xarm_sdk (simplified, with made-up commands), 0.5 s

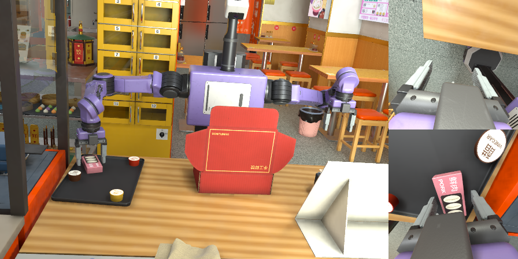R 422 -525 31, -1 0 -100, 38 -92 0, 80. L 247 460 164, 0 1 -100, 0 -100 -1, 94. Base. Camera 1809 -247 650, -94 7 -32, 4 100 8
right.set_servo_cartesian([421.7, -525.5, 31.4, -179.9, 0.4, 22.6])
right.set_gripper_position(723)
left.set_servo_cartesian([246.7, 459.5, 164.3, -179.7, 0.0, 0.0])
left.set_gripper_position(847)
base.move(0.0, 0.0, 0.0)

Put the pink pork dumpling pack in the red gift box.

right.set_servo_cartesian([421.9, -524.9, 23.5, -180.1, 0.2, 22.7])
left.set_servo_cartesian([246.6, 460.0, 164.0, -179.7, 0.0, 0.0])
